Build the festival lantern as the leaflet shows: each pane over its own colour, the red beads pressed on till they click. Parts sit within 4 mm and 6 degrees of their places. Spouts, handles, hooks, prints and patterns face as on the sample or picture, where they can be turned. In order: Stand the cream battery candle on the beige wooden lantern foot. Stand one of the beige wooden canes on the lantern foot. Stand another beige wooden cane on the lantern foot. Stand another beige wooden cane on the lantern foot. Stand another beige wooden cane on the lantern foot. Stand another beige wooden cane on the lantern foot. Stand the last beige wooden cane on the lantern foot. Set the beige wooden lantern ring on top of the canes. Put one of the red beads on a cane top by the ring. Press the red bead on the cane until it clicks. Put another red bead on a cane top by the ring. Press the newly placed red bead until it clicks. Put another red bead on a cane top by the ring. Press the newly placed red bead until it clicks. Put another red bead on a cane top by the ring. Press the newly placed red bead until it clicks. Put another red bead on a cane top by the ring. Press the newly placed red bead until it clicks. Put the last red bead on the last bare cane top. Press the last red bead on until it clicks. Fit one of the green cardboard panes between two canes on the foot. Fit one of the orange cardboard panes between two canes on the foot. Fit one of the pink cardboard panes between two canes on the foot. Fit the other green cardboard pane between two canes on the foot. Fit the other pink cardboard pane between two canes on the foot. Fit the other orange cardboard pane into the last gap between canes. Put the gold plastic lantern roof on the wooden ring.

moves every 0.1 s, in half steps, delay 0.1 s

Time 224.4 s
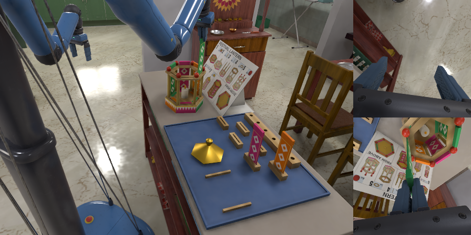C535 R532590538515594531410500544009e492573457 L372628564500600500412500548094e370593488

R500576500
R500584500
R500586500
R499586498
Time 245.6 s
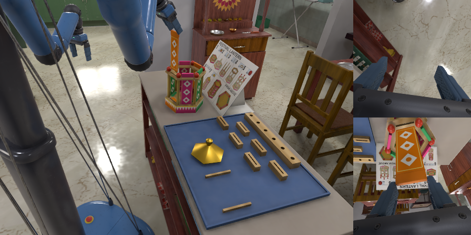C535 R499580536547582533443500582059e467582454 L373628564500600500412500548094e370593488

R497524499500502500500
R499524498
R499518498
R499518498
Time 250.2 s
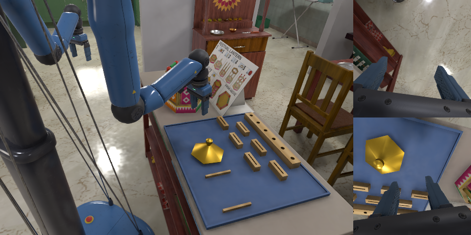C535 R527642459509599508436500577052e465600401 L372628564500600500412500548094e370593488

R539550424490498509500
R534546436492498507500
R521538460493498504500
R509530482
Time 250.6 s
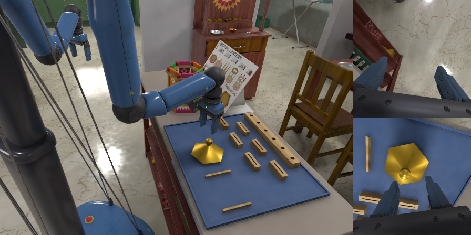C535 R535653443501600502434499575052e466600401 L372628564500600500412500548094e370593488

R503516495
hold
hold
hold
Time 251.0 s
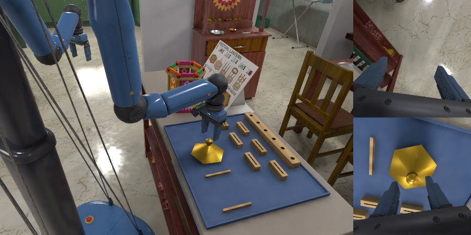C535 R536657440500600500434500575052e466600402 L372628564500600500412500548094e370593488

R500510500
R500522500
R500534500
R500540500
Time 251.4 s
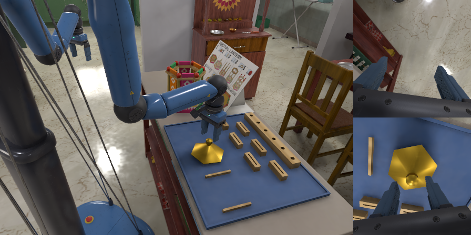C535 R536660440500600500434500575052e466600402 L372628564500600500412500548094e370593488

R500536500
R500526500
R500512500
hold
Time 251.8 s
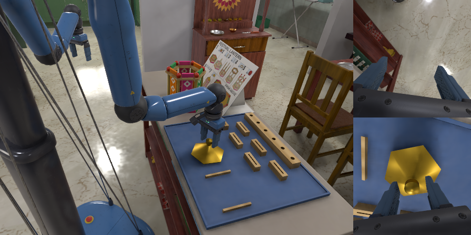C535 R536668440500600500434500575052e467600402 L372628564500600500412500548094e370593488

hold
R500500500500500500462
hold
hold
hold
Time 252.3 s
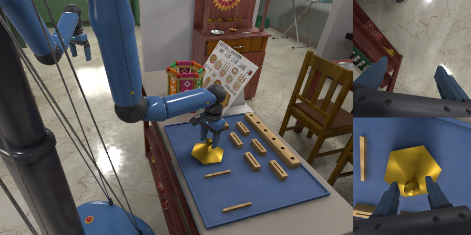C535 R536668441500600500434500575045e467600402 L372628564500600500412500548094e370593488

hold
hold
hold
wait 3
R500484500
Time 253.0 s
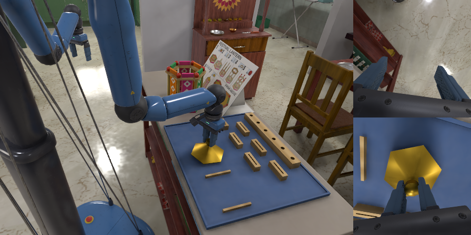C535 R537668441500600500434500575026e467600402 L372628564500600500412500548094e370593488

R499468504
R499454521
R497444543500502500500
R497442568
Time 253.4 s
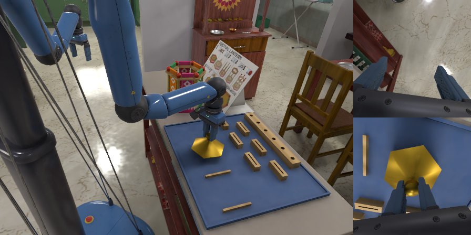C535 R536662442500600500434500575026e467600402 L372628564500600500412500548094e370593488

R496448585502502499500
R498450593
R499450595
R502448592500502500500
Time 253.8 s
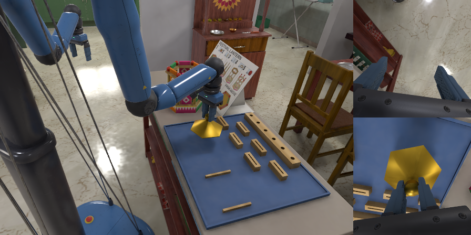C535 R536649463501600501435500576026e474599409 L372628564500600500412500548094e370593488

R505446589
R511442587502502499500
R514440584
R518438582502502499500
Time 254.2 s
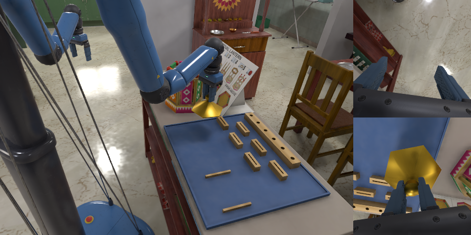C535 R537637482502600501436500577026e483595422 L372628564500600500412500548094e370593488

R520436582
R522436581500502500500
R522436581
R518438581502502499500
